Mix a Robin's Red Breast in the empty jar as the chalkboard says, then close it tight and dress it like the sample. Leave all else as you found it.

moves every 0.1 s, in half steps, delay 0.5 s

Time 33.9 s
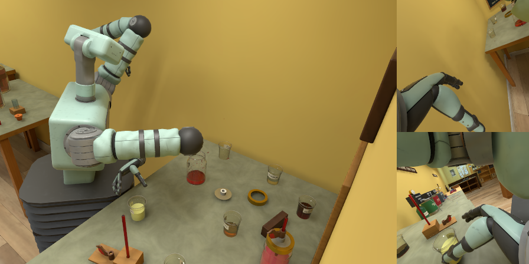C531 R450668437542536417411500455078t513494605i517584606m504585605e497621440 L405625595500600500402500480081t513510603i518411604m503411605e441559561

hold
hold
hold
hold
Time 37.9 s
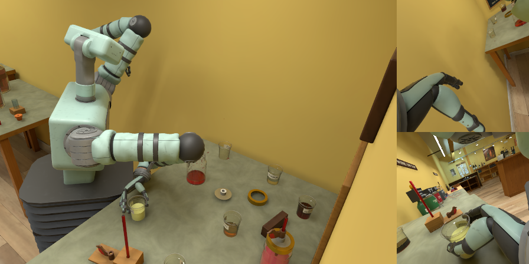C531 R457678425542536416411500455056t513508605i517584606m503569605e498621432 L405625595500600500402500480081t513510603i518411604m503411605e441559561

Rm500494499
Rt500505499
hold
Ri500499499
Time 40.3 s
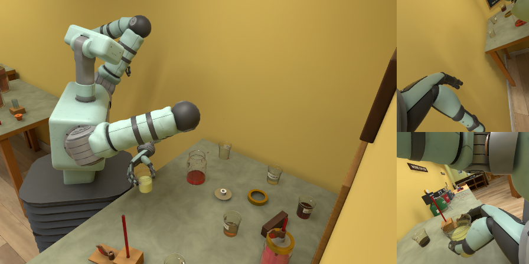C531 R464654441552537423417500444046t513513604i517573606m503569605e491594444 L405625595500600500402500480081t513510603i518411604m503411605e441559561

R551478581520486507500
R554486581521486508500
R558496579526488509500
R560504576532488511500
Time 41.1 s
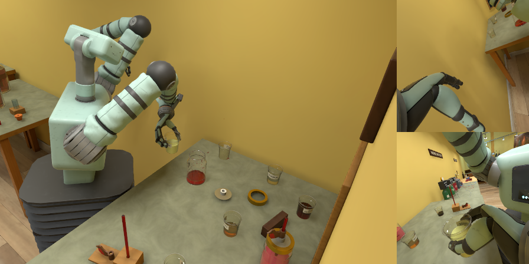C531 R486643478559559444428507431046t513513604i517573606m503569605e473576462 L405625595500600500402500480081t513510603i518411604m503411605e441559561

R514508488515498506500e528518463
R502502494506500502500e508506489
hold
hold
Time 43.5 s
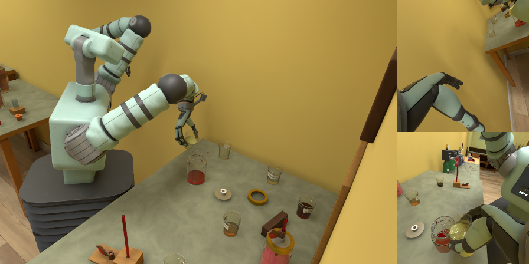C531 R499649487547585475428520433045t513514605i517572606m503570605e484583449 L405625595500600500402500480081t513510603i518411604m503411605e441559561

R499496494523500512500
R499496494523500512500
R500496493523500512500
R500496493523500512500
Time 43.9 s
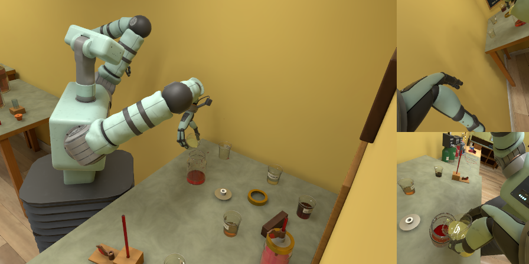C531 R501650485539592490426524437045t513514605i517572606m503570605e488585439 L405625595500600500402500480081t513510603i518411604m503411605e441559561

R500496493523500512500
R500494493523500512500
R500494493523500512500
R500494493522500514500
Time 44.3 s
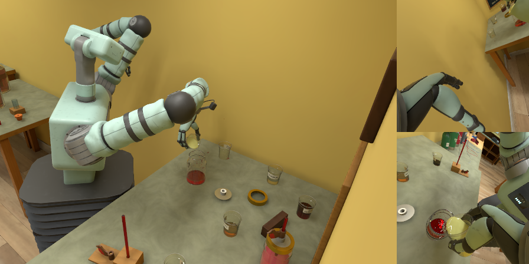C531 R501650485530595507424528441045t513514605i517572606m503570605e491588429 L405625595500600500402500480081t513510603i518411604m503411605e441559561

R502494491522500514500
R503494492523500512500
R502496491523500512500
R502496491523500512500
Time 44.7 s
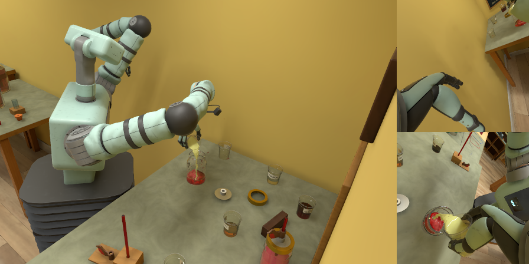C531 R501649485520595523421530447045t513514605i517572606m503570605e492592420 L405625595500600500402500480081t513510603i518411604m503411605e441559561

R503494490523500512500
R503494490523500512500
R503494490523500512500
R503496490523500512500
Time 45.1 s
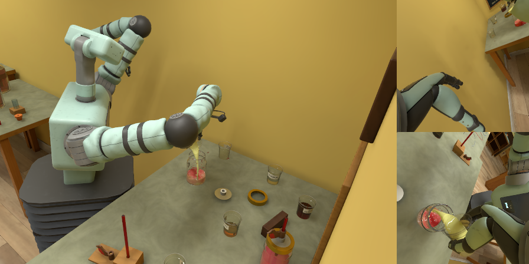C531 R501649484511591539418530452045t513514605i517572606m503570605e492597412 L405625595500600500402500480081t513510603i518411604m503411605e441559561

R503496490523500512500
R502496491522500511500
R500498493518500509500
R499498494511500506500
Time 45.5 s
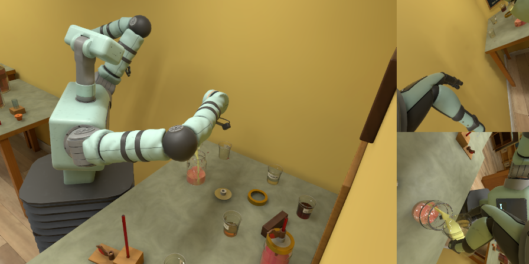C531 R502648482502584555415530457045t513514605i517572606m503570605e492602404 L405625595500600500402500480081t513510603i518411604m503411605e441559561

R500498497
hold
hold
hold
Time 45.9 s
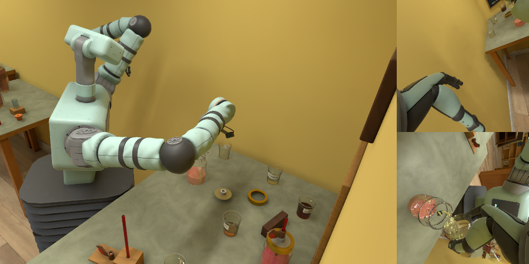C531 R503647481495574568412529462045t513514605i517572606m503570605e491607399 L405625594500600500402500480081t513510603i518411604m503411605e441559561

hold
hold
hold
hold
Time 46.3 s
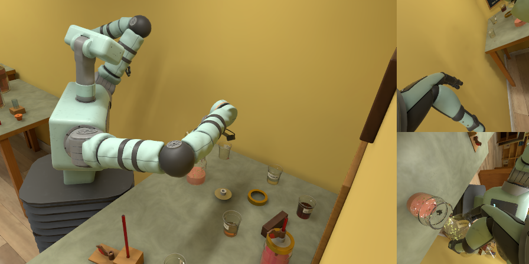C531 R503647481495573569412529462045t513514605i517572606m503570605e491607398 L405625595500600500402500480081t513510603i518411604m503411605e441559561

hold
hold
R497496500497500498500
R492496507483500490500
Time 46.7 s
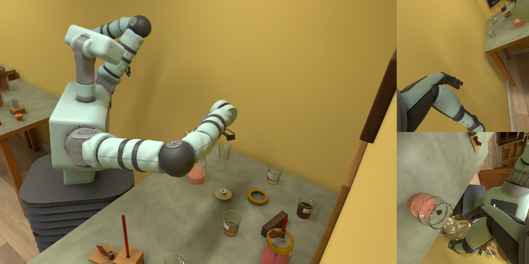C531 R503647481495573569412529462045t513514605i517572606m503570605e491607398 L405625594500600500402500480081t513510603i518411604m503411605e441559561

R488498513467500480500
R486500519454500475500
R486504522446500472500
R488504519444500468500
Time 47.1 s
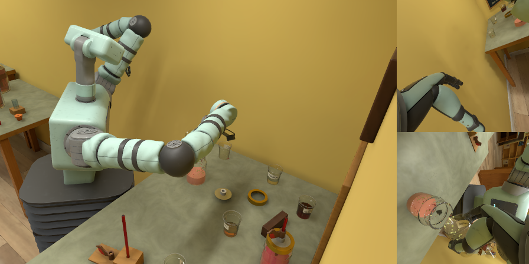C531 R503647481495573568412529462045t513514605i517572606m503570605e491607398 L405625594500600500402500480081t513510603i518411604m503411605e441559561

R489502514444500468500
R490502510444500468500
R491500508444500468500
R492496511445500471500
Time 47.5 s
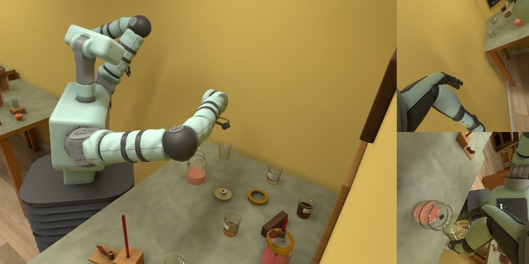C531 R501649484509591541418530452045t513514605i517572606m503570605e492598411 L405625594500600500402500480081t513510603i518411604m503411605e441559561

R488492516445500471500
R476484519444500468500
R461476515446502469500
R440472483449504471500
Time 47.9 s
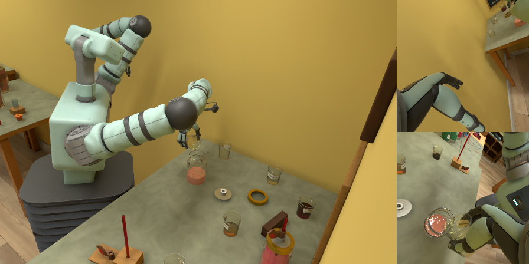C531 R500650485533594501425527440045t513514605i517572606m503570605e490587432 L405625595500600500402500480081t513510603i518411604m503411605e441559561

R428474443452506477500
R427484414460510483500
R431498403468512486500
R436512399474514491500
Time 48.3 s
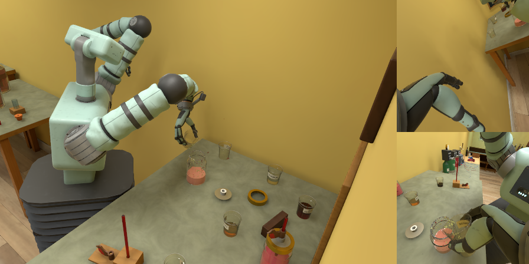C531 R496646488553576463430516431045t513514605i517572606m503570605e479580457 L405625595500600500402500480081t513510603i518411604m503411605e441559561

R439522399478516493500e530516467
R440530400480518493500
R444540402485518494500
R448550403490518497500
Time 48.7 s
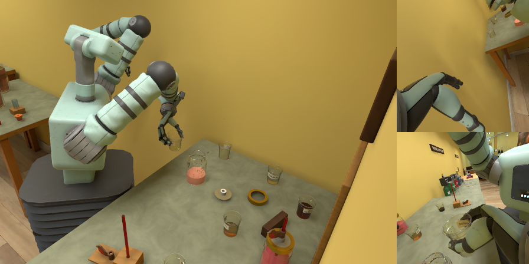C531 R481642472561552440427506432045t513514605i517572606m503570605e475576459 L404625595500600500402500480081t513510603i518411604m503411605e441559561

R451560405496518499500
R456570412500518500500
R461578423502518501500
R466576439500516503500e531598449
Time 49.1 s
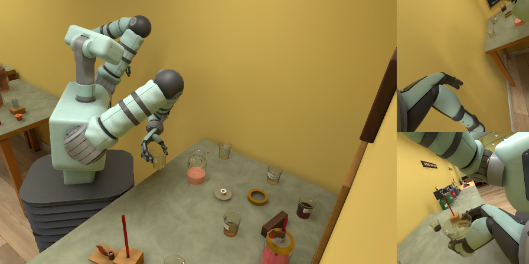C531 R469649450557538427421501439045t513514605i517572606m503570605e484583452 L405625595500600500402500480081t513510603i518411604m503411605e441559561

R475570456502514501500e521586456
R485556476e511562476
R493540490
R495524496
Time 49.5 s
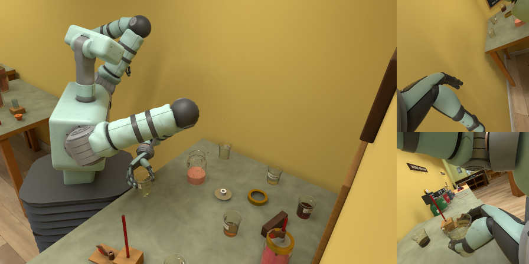C531 R460664431548535419414501449045t513514605i517572606m503570605e495603440 L405625595500600500402500480081t513510603i518411604m503411605e441559561

R498510499
R498502499
hold
hold
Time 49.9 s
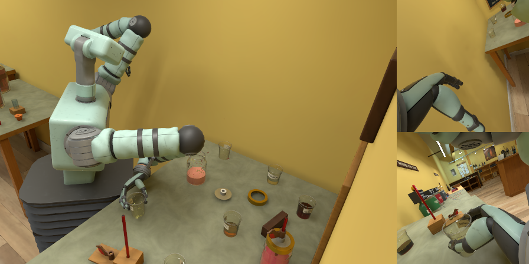C531 R457677425543535417411501455045t513514605i517572606m503570605e498618435 L405625595500600500402500480081t513510603i518411604m503411605e441560561

hold
hold
Rt499504499m500496500
Rt501500500m500499500
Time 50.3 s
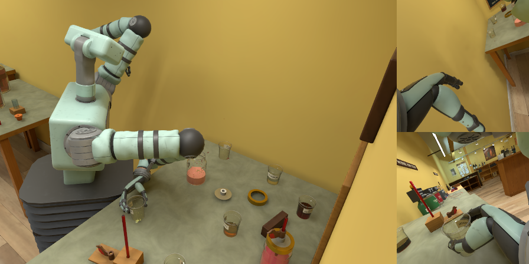C531 R457678425543535417411500455045t514514605i517572606m503570605e498619435 L405625595500600500402500480081t513510603i518411604m503411605e441560561

Rt500499500i500501500m500501500
Rt500498500i500502500m500502500
Rt499498500i500503500m500502500
Rt500497500i500504500m500503500
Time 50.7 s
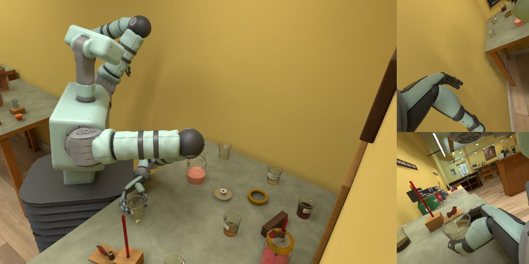C531 R457678425542535417411500455045t514513605i517572606m503570605e498619435 L405625595500600500402500480081t513510603i518411604m503411605e441560561

Rt499489500i500509500m500508500
Rt499484500i500513499m500513500
Rm500510500
Ri500505499
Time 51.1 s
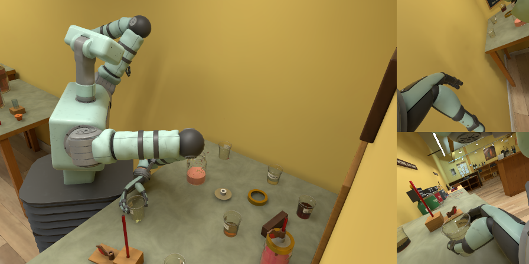C531 R457678425543536417411500455049t514511605i517574606m503572605e498619435 L405625595500600500402500480081t513510603i518411604m503411605e441560561

Ri500499500
Ri500497501
hold
hold
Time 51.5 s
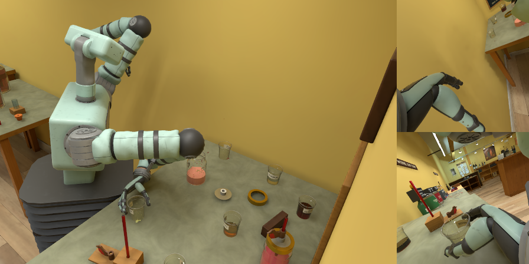C531 R457678425543536417411501455075t513497605i517587605m503583606e498619435 L405625595500600500402500480081t513510603i518411604m503411605e441560561

hold
hold
hold
hold
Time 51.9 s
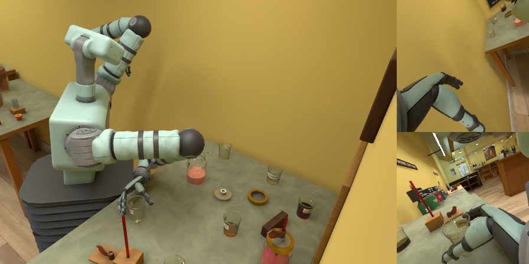C531 R457678425543536417411501455078t513495605i517586605m503584606e498619435 L405625595500600500402500480081t513510603i518411604m503411605e441560561

hold
hold
hold
hold
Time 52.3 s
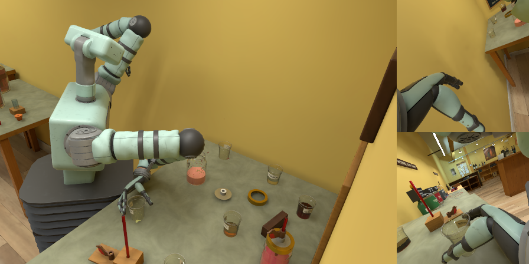C531 R457678425543536417411501455077t513495605i517585606m503584606e498619435 L405625595500600500402500480081t513510603i518411604m503411605e441560561

hold
hold
hold
hold
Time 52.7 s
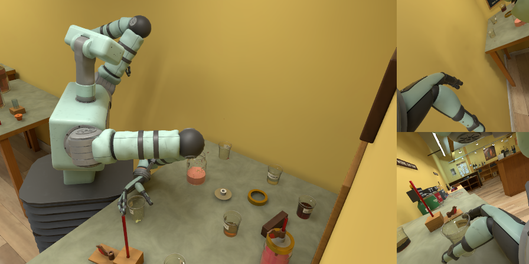C531 R457678425543536417411501455077t513495605i517585606m503584606e498619435 L405625595500600500402500480081t513510603i518411604m503411605e441560561

hold
hold
hold
hold
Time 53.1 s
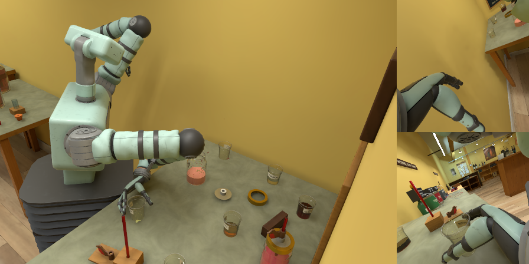C531 R457678425543536417411501455077t513495605i517585606m503584606e498619435 L405625595500600500402500480081t513510603i518411604m503411605e441560561

hold
hold
hold
hold
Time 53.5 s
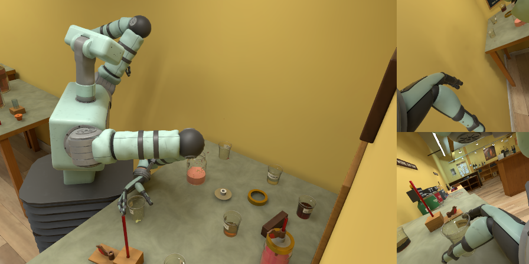C531 R457678425543536417411501455077t513495605i517585606m503584606e498619435 L405625595500600500402500480081t513510603i518411604m503411605e441560561

hold
hold
hold
hold
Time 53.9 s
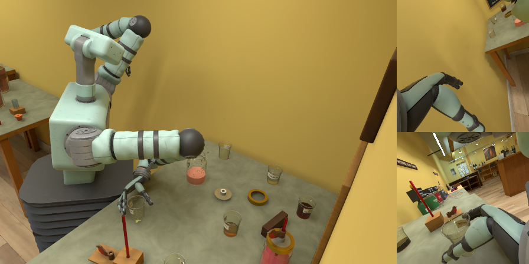C531 R457678425543536417411501455077t513495605i517585606m503584606e498619435 L405625595500600500402500480081t513510603i518411604m503411605e441560561

hold
hold
hold
hold
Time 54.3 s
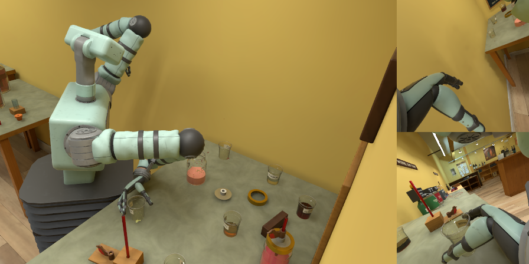C531 R457678425543536417411501455077t513495605i517585606m503584606e498619435 L405625595500600500402500480081t513510603i518411604m503411605e441560561

hold
hold
hold
hold
